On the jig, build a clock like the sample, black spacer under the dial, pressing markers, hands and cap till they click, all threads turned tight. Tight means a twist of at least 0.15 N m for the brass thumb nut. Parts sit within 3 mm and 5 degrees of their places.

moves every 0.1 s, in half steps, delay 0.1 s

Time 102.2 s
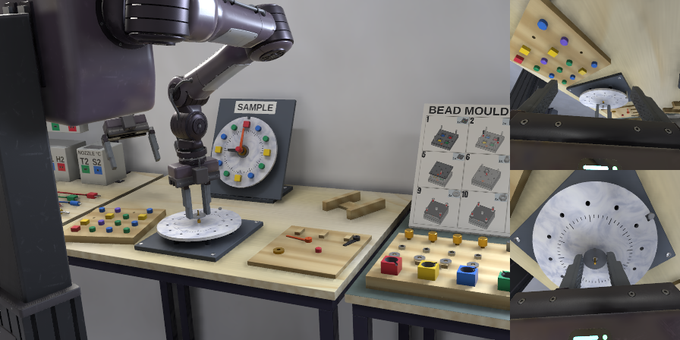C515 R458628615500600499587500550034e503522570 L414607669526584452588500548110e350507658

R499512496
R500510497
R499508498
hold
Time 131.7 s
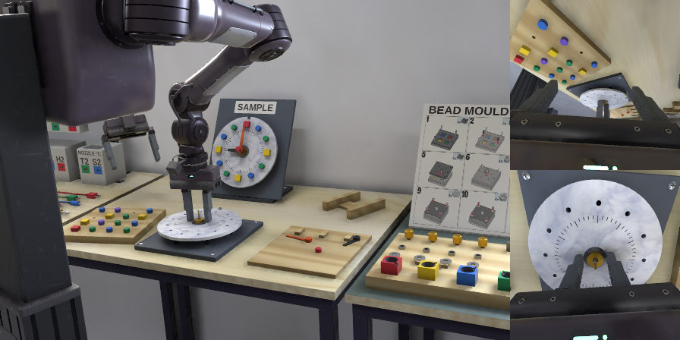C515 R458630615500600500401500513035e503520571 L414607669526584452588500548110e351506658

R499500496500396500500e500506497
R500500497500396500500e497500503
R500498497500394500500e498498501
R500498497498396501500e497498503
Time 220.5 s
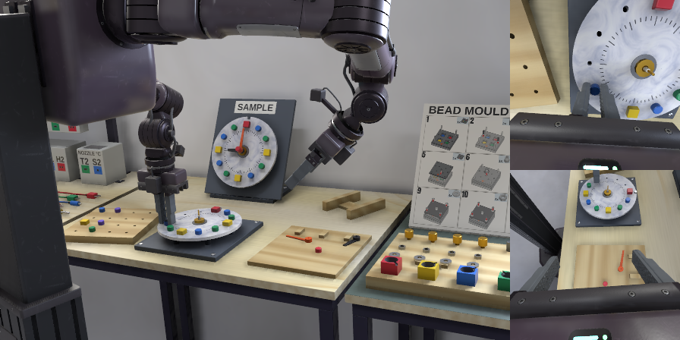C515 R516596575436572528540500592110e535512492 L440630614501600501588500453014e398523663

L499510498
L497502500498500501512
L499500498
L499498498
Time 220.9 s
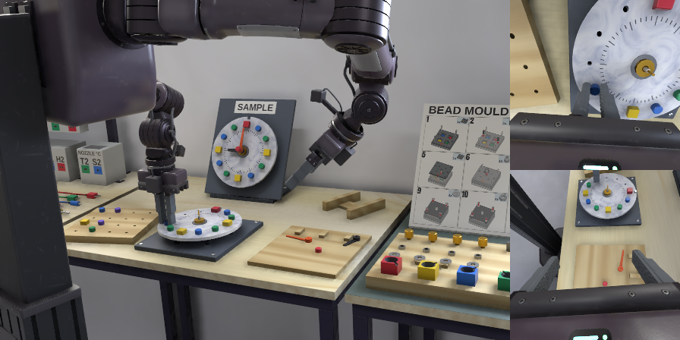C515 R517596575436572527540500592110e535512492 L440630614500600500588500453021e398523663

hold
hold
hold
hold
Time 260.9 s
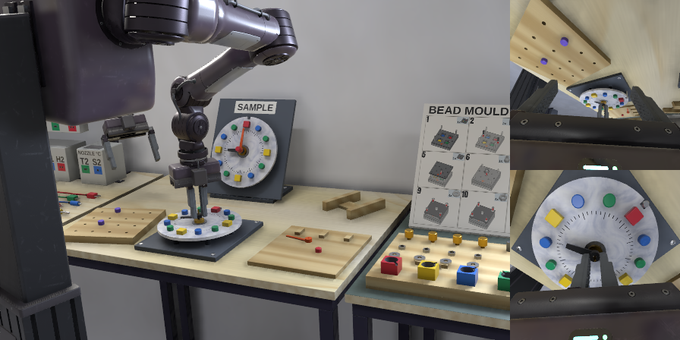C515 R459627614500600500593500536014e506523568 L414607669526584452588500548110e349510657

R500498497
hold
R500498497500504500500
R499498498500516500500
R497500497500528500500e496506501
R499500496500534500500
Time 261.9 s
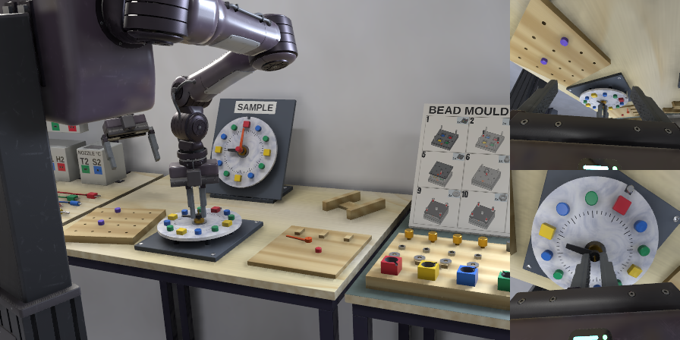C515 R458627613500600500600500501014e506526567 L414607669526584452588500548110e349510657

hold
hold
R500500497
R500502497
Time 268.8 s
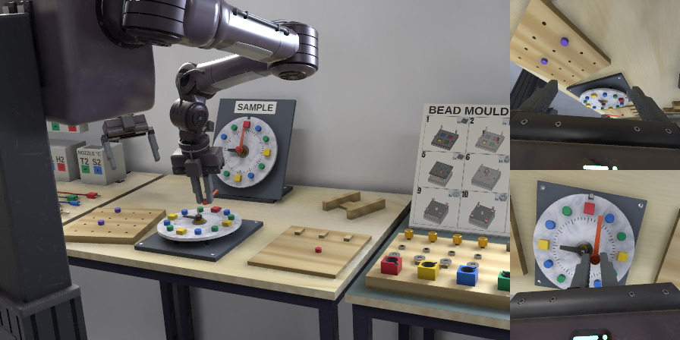C515 R460619614506598519596499473014e514531558 L414607669526584452588500548110e349510657

R483514504501506502500
hold
hold
R499498496
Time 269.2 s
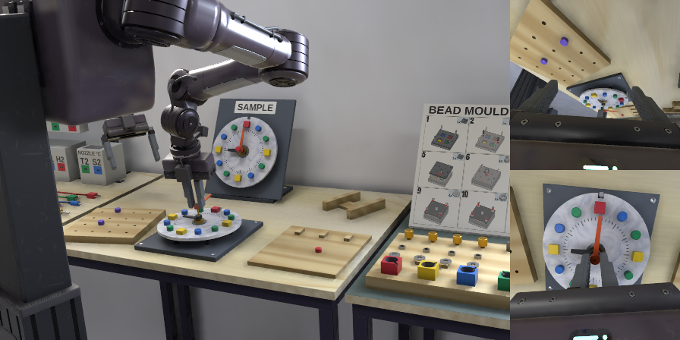C515 R458621614506598519595500470014e512533559 L414607669526584452588500548110e349510657

R499498496499494498500
R500502497498460491500
R500508497497432487500e497474515
R500508497497450490500
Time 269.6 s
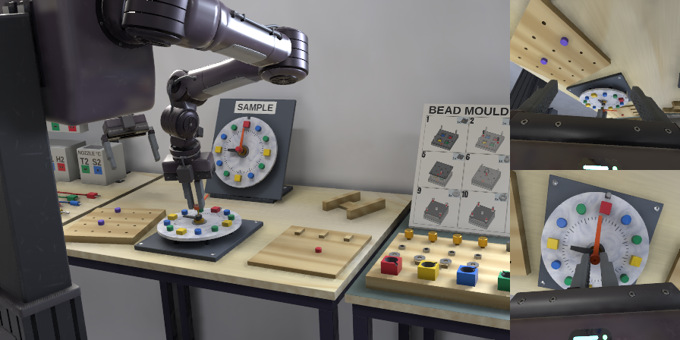C515 R458622614506598520600494497014e511530561 L414607669526584452588500548110e349510657

R500504497499482496500
R502502499
R503502500
R503502503
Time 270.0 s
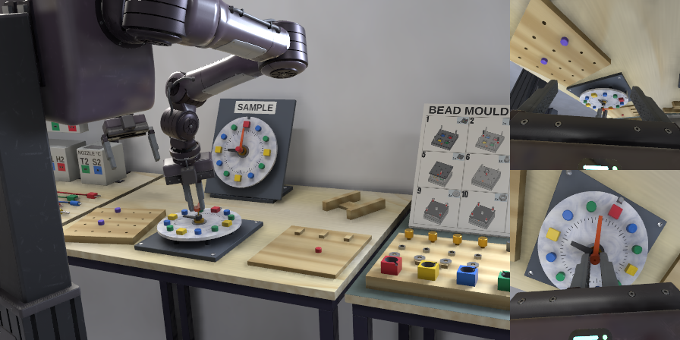C515 R458623614506598519600492506014e511529561 L414607669526584452588500548110e349510657

R503502503498500501500
R501500502488500505500
R500500500478502508500
R500502500477502506500
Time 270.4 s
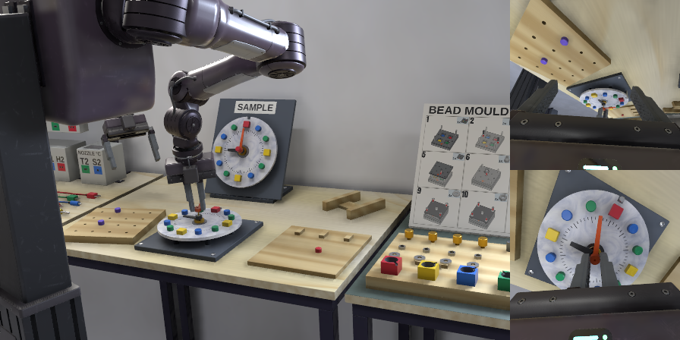C515 R458623615503599510600496506014e509529563 L414607669526584452588500548110e349510657

R500502497483500504500
R499500496490500503500
R499500496495502504500
hold
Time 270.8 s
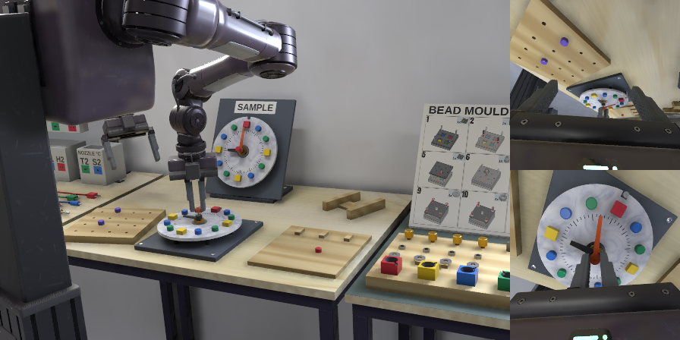C515 R458624615500600500600500506014e506529565 L414607669526584452588500548110e349510657

R499498496500500500500
hold
hold
R500498497500512500500e498490507
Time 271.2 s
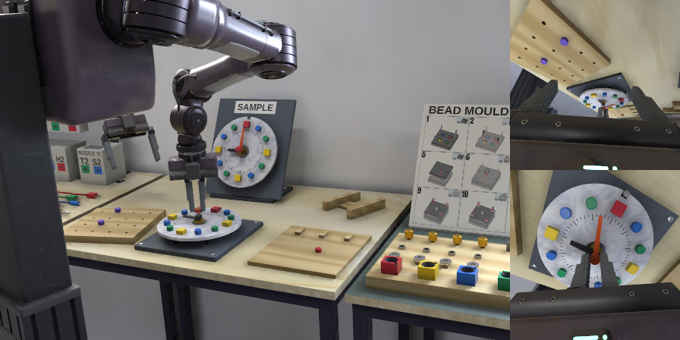C515 R458624615500600500600500506014e506529565 L414607669526584452588500548110e349510657

R500498497500524500500e496482511
R500500497500530500500
R500498497500530500500
R499498496500528500500
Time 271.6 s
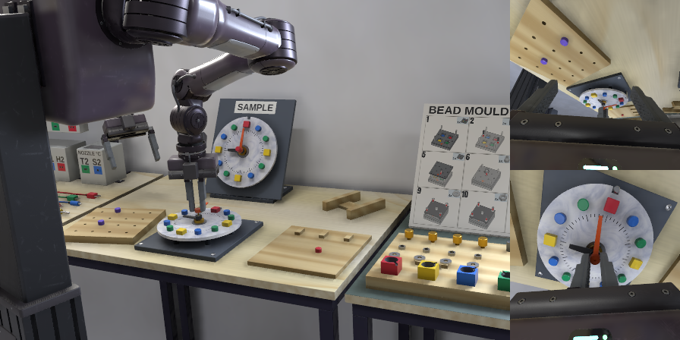C515 R458624615500600500599500485014e506528566 L414607669526584452588500548110e349510657

R499498496500526500500
R499500496500516500500
hold
hold
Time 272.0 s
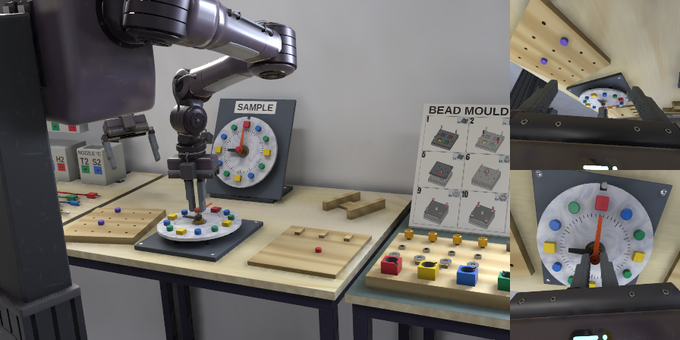C515 R458624615500600499596500473014e506529565 L414607669526584452588500548110e349510657

R500506497
R500512497
R500518497
R500520497
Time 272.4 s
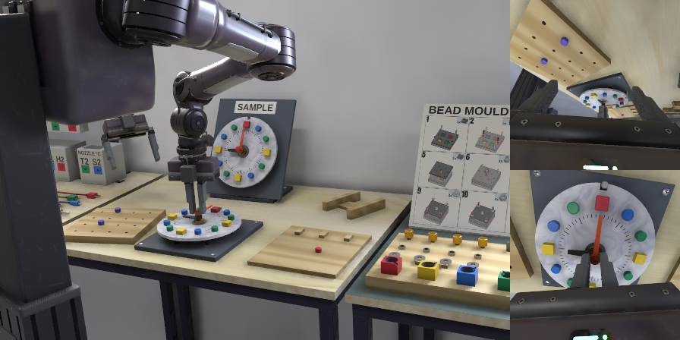C515 R458626615500600499596500473014e506530565 L414607669526584452588500548110e349510657

R499518496
hold
R499510496
R499504496500502500512
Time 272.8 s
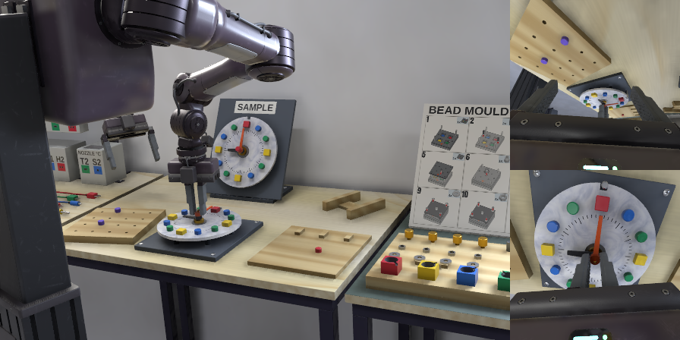C515 R458626615500600500596500473014e506531565 L414607669526584452588500548110e350510657

R499502496
R499500496500500500500
hold
hold
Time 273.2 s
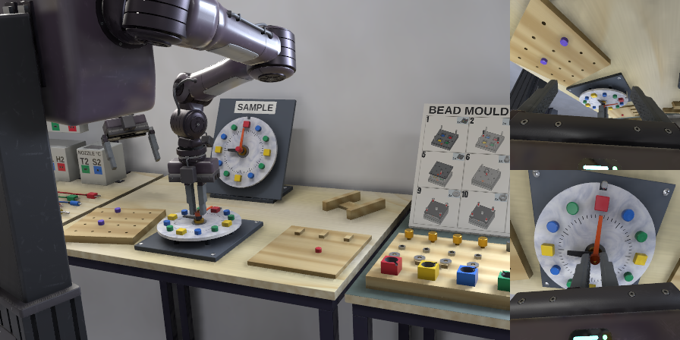C515 R458626615500600500596500473015e506531565 L414607669526584452588500548110e349510657

R500500497
hold
hold
R500484497
R503470495
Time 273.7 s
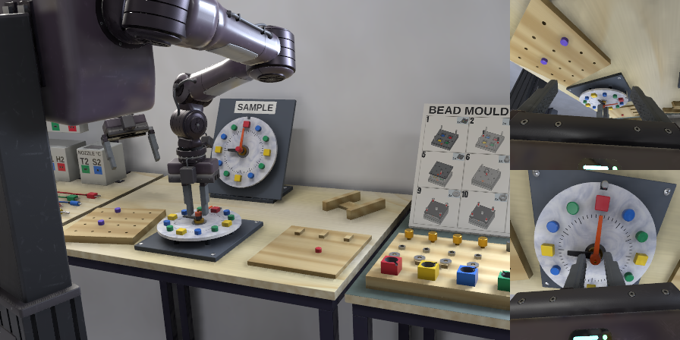C515 R458626615500600500596499473026e506530565 L414607669526584452588500548110e349510657

R518464488500502500500e520470496
R538466477500506500500e535456489
R559474462500510500500e551462468
R577482452500516500500e561478448
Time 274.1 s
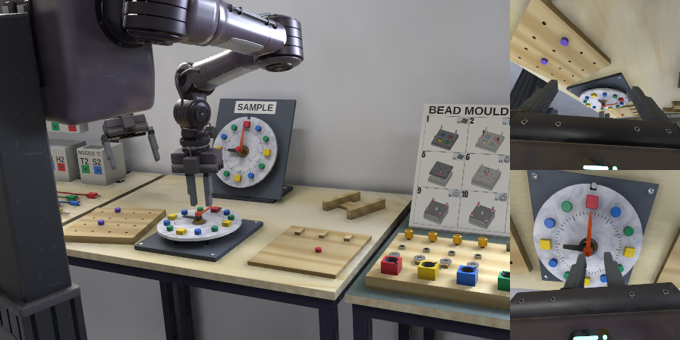C515 R464619611500600500595499470026e514523561 L414607669526584452588500548110e349510657

R592490445500522500500e564486432
R597494441500524500500e562490421
R598498440500526500500e555490416
R598502443500528500500e547490415
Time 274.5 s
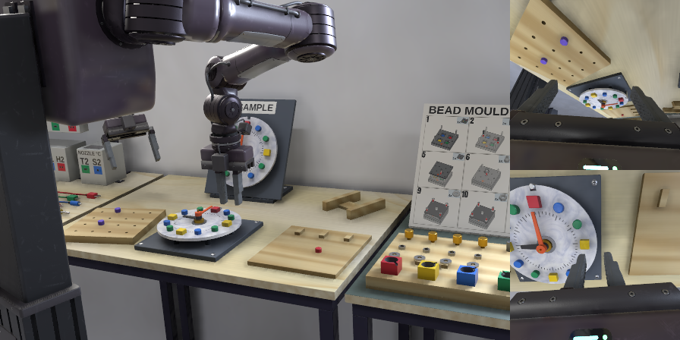C515 R484617599500600500589500454026e528520543 L415607669526584452588500548110e349510657

R598508443500528500500e538490417
R597512441500526500500
R597518441500526500500
R595526443500524500500
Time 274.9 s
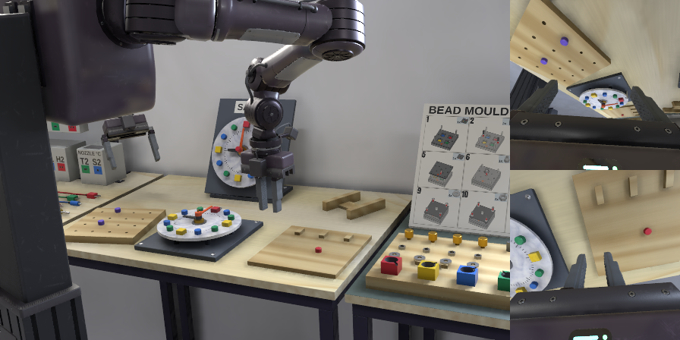C515 R506619587500600500577500437026e535519524 L414607669526584452588500548110e349510657

R582534451500520500500
R565540460500516500500
R542542473500510500500
R523536487
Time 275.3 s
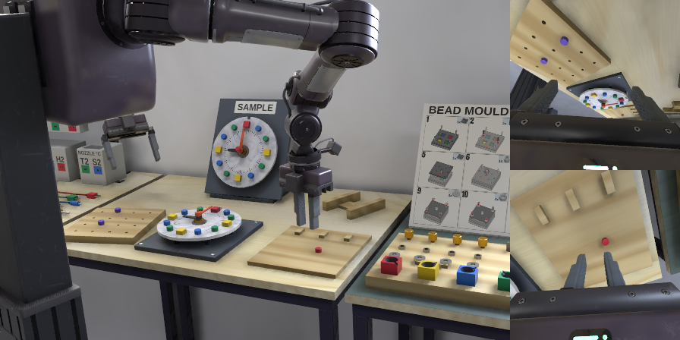C515 R523627577500600500567500426026e536521514 L414607669526584452588500548110e349510657

R508522494
hold
hold
R500498497
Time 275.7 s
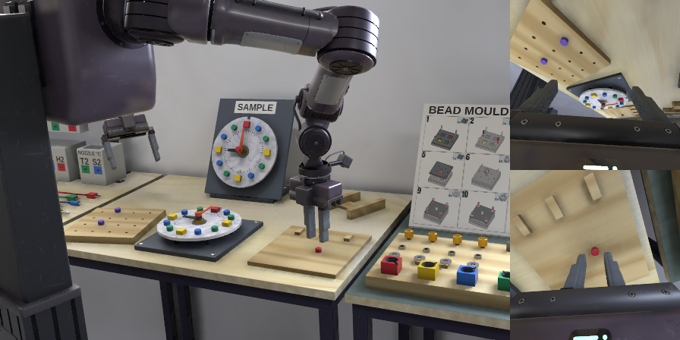C515 R525631576500600500567500426026e536522514 L414607669526584452588500548110e349510657

R500500497
R500514497
R500530497
R500530497
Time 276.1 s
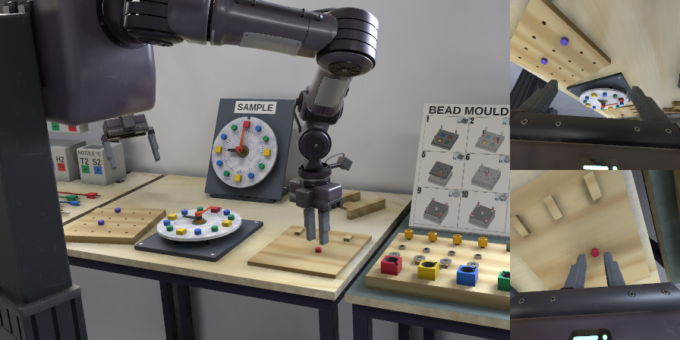C515 R525635576500600500567500426026e535524515 L414607669526584452588500548110e349510657

R499520498
R497510497
hold
R500498497
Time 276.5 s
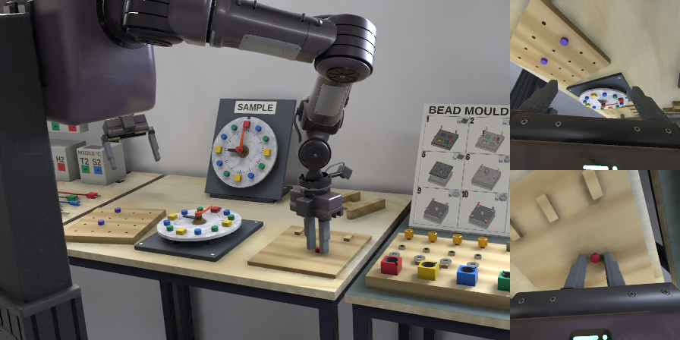C515 R525638576500600500567500426026e535526515 L414607669526584452588500548110e349510657

R500498497502502499474
hold
R500500497500500500500
hold
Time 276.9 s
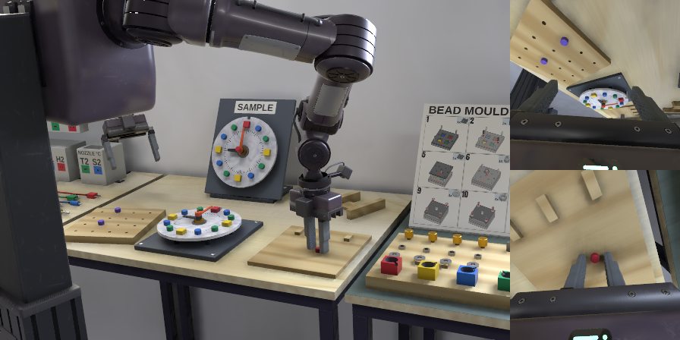C515 R525638576500600500566500425026e535526515 L414607669526584452588500548110e349510657

hold
hold
hold
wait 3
R500488497
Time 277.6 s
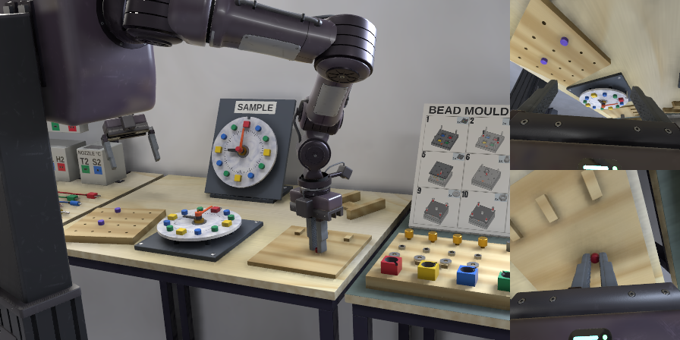C515 R525638576500600500567500425012e535526515 L414607669526584452588500548110e349510657

R499476498
R497468500500496500500
R493466501500490500500
R482464507502476499500
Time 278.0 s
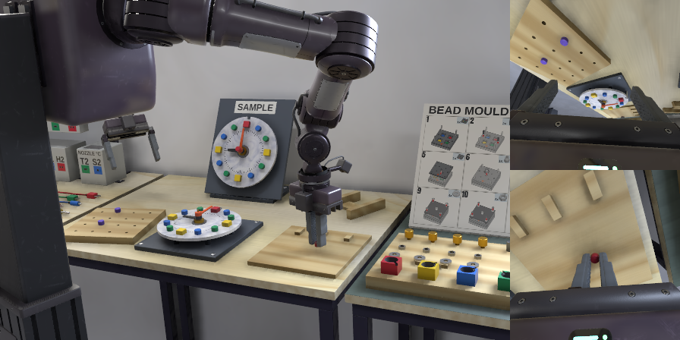C515 R524632576500600500568500427012e535523514 L414607669526584452588500548110e349510657

R473462512502460499500e504476515
R464464516502446499500e503476523
R458468521503436497500e502480527
R452474524503430497500e500484531
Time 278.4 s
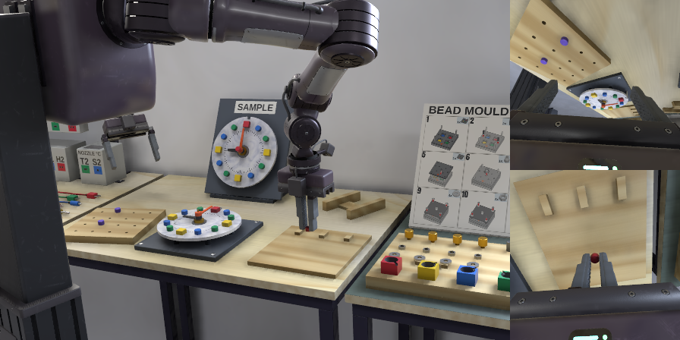C515 R518624580501600502589500454012e536518517 L414607669526584452588500548110e349510657

R451478525502424496500e497482541
R451482525503420495500
R449482526503418495500
R448486525502414493500
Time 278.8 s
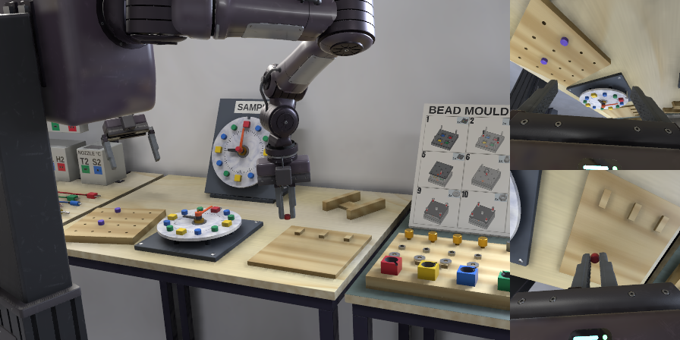C515 R507620586502600505599497512012e535515526 L414607669526584452588500548110e349510657

R449488526501412492500e487482554
R448490527501412492500e483478561
R446490529502410490500
R446492526501408489500
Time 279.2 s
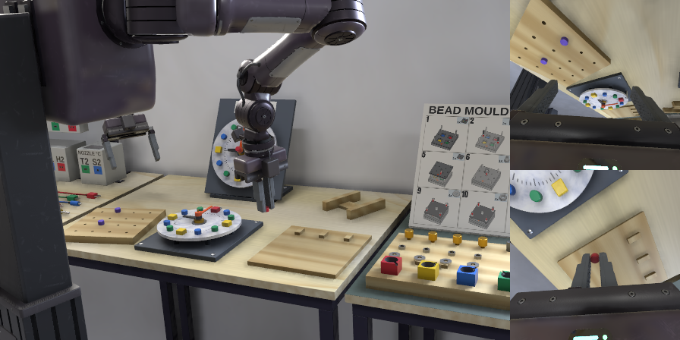C515 R497618592504600508575492565012e533511535 L414607669526584452588500548110e349510657

R448494525501410489500
R448496527501412489500e467480561
R448496527500412487500e462478564 Le508494504
R448496527499414486500e460482561
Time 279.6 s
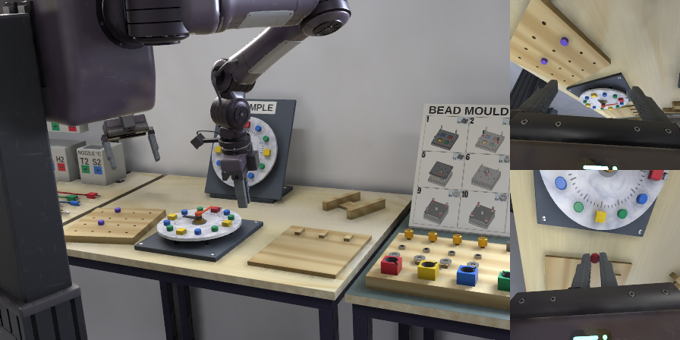C515 R485617599506599512515487598012e527508548 L414607669526584452588500548110e349510657

R446498526499418486500e454486558
R446500526498422488500e453484556
R446502526498426488500
R449504526500432487500
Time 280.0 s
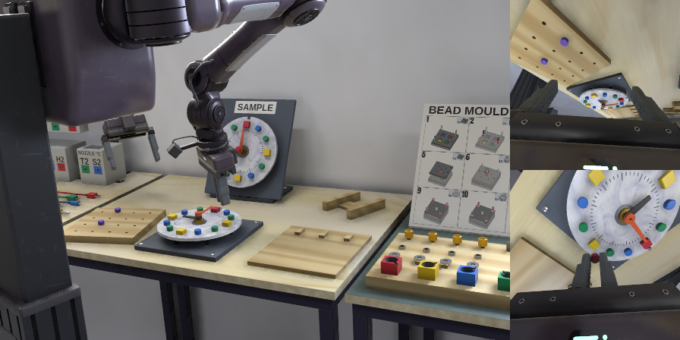C515 R472616606508599515446491583012e514503564 L414607669526584452588500548110e349509657

R451506525500438487500
R455508524500448490500e461514532
R461510519499460493500e474536519
R472512513499478496500e485540510 Le505504503
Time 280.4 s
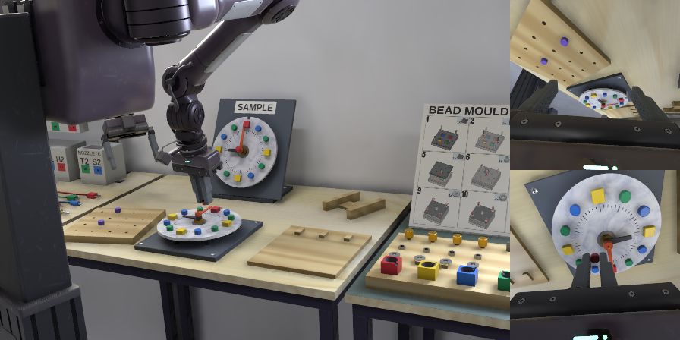C515 R461618613509598518415498552012e506506571 L414607669526584452588500548110e349510657

R484512505e493532504
R493508501
hold
hold
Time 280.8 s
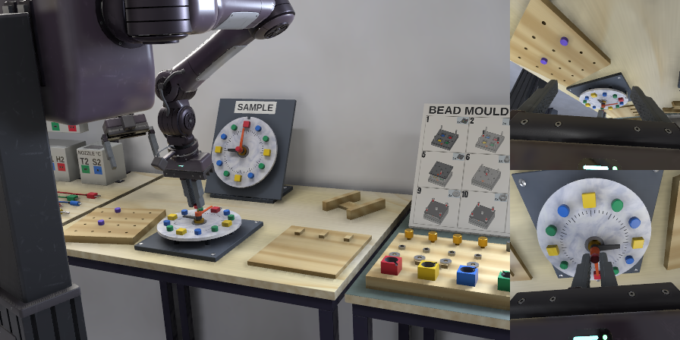C515 R458621614509598518412500547012e505510572 L414607669526584452588500548110e350509657

hold
R500504497
R500508497
R500508497
R500506497
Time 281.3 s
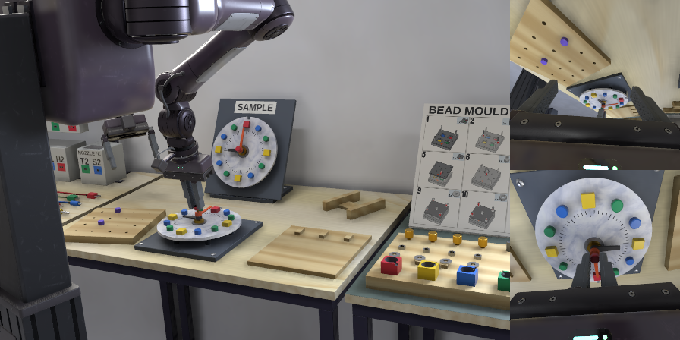C515 R458622614509598518412500547012e504511572 L414607669526584452588500548110e350509657

R500502497
R502502499
R503502500
R503502503498500501500
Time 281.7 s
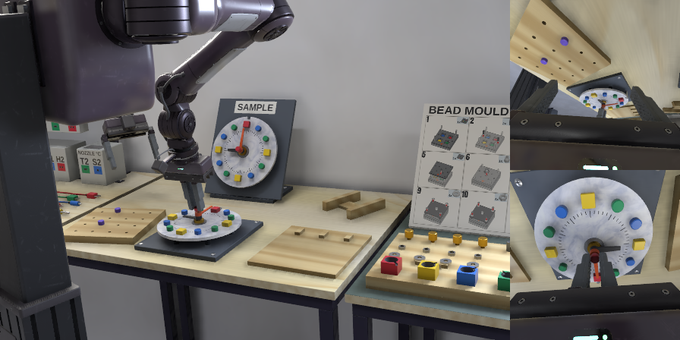C515 R458622614509598518412500547012e504511572 L414607669526584452588500548110e350509657

R503504503489500506500
R503504500479500512500e499520498
R500504497479500512500e503524495
R499500496484500508500
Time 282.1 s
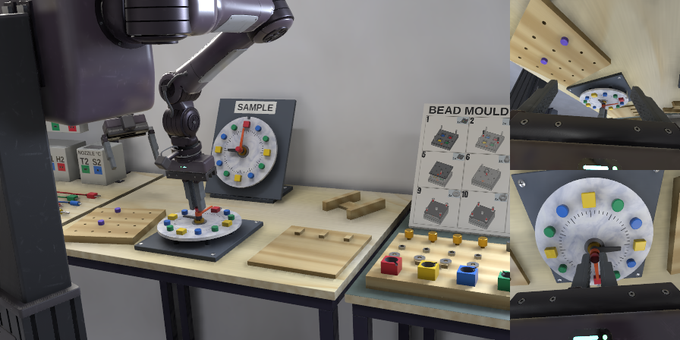C515 R458623615505599509412500547012e504513571 L414607669526584452588500548110e350509657

R498500494489500506500e494512502
R498500494494500502500
R499500496498500501500
hold
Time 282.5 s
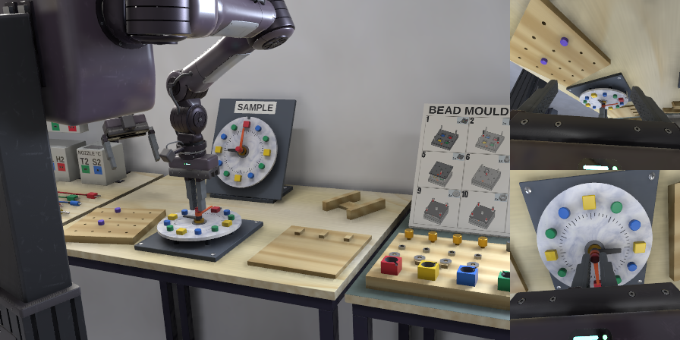C515 R458623615500600500412500547012e504515571 L414607669526584452588500548110e349509657

hold
R499510496
R500518497
R500520497
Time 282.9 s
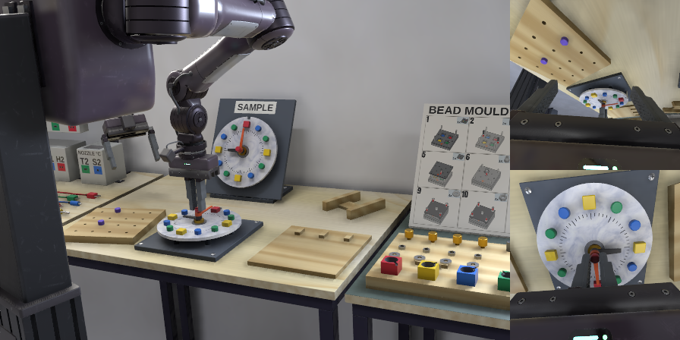C515 R458623615500600500412500547012e504515571 L414607669526584452588500548110e350509657

R500518497
R499510496
R499504496498500501511
R499502496
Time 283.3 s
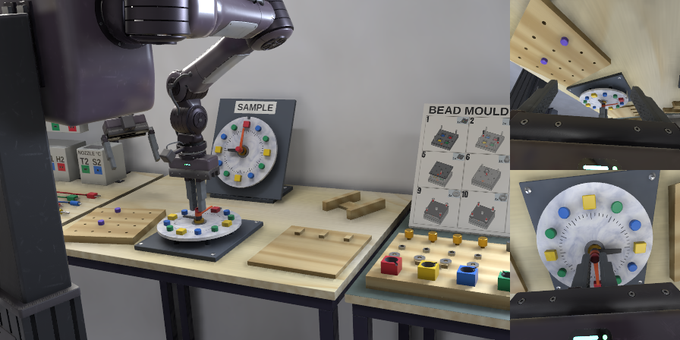C515 R458624615500600500412500547012e504516571 L414607669526584452588500548110e350510657

hold
hold
hold
hold
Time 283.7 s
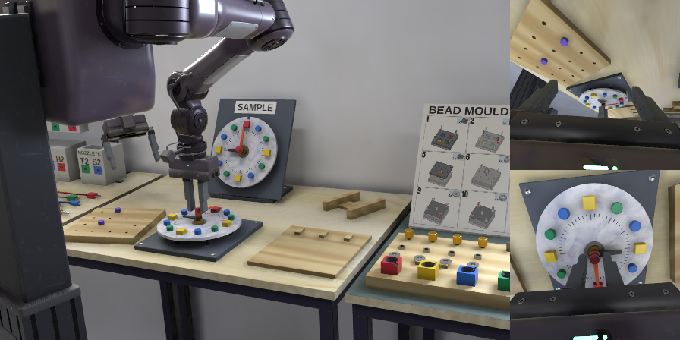C515 R458624615499600500412500547023e504516571 L414607669526584452588500548110e349509657

R500498497
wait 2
R500484497
R503470497502500499540
R520466489500500500540
R540468480500500500540
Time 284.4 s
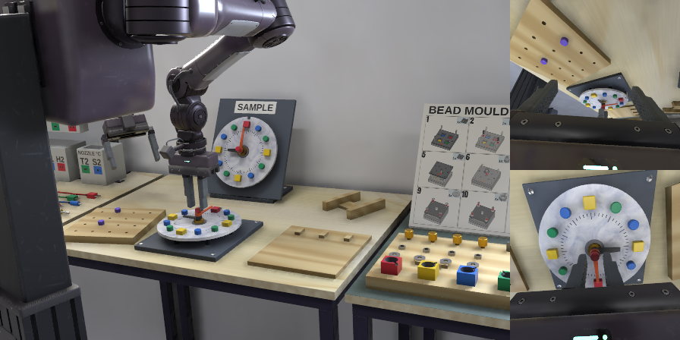C515 R459620615500600500411500547023e507513570 L414607669526584452588500548110e349509657

R561468473500500500540
R574466468500500500540
R585466464500500500540
R590466462500500500540
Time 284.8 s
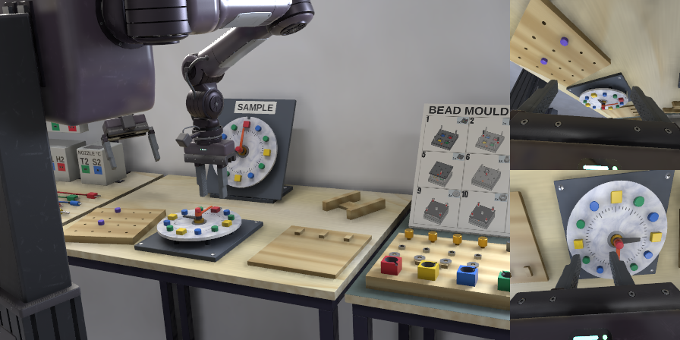C515 R473613609500600500412500547056e519506559 L414607669526584452588500548110e349509657

R592466461500500500540
R591468459500500500540
R583472463500500500526
R573478469
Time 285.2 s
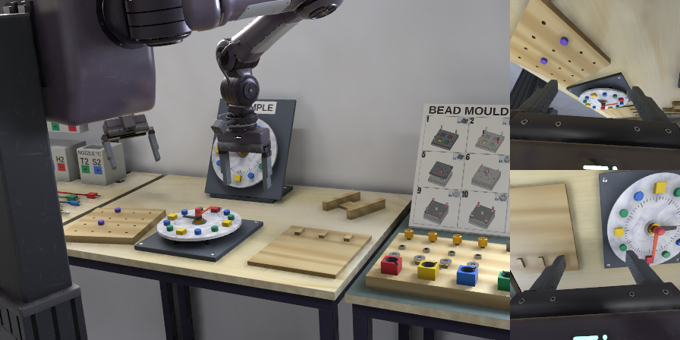C515 R493606600500600500412499547105e529499544 L414607669526584452588500548110e349509657

R557488474
R542496481e509488477
R522498489
hold
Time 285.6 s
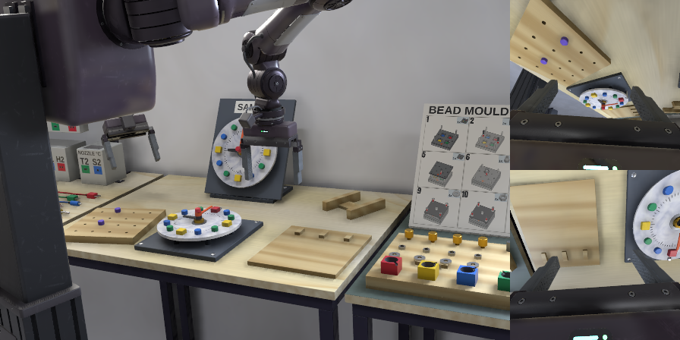C515 R505603596500600500412499547109e532496537 L414607669526584452588500548110e349509657

hold
hold
hold
hold
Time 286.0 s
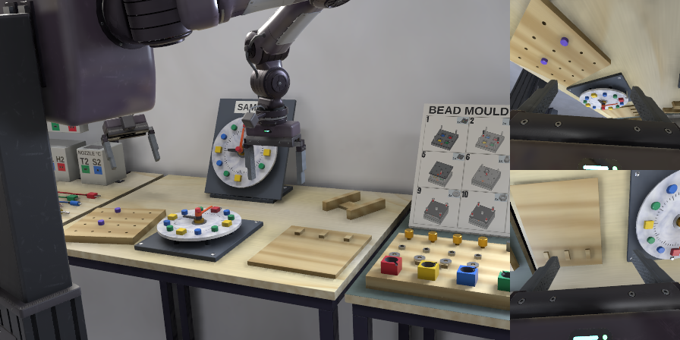C515 R505603596500600500412500547109e532496537 L414607669526584452588500548110e349509657

hold
hold
hold
hold
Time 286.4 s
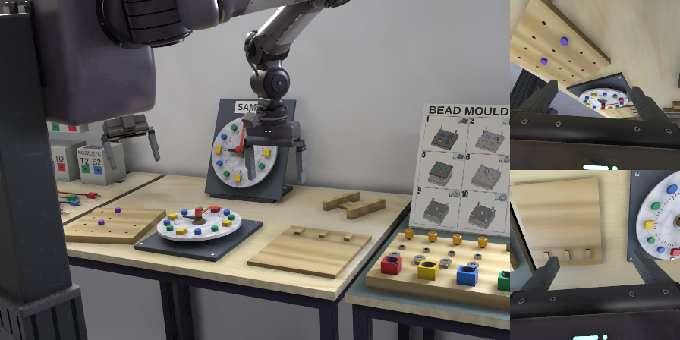C515 R505603596500600500412500547109e532496537 L414607669526584452588500548110e349509657

hold
hold
hold
hold
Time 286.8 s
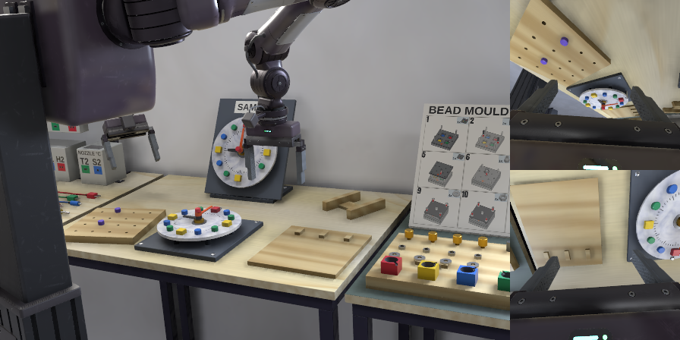C515 R505603596500600500412500547109e532496537 L414607669526584452588500548110e349509657

done
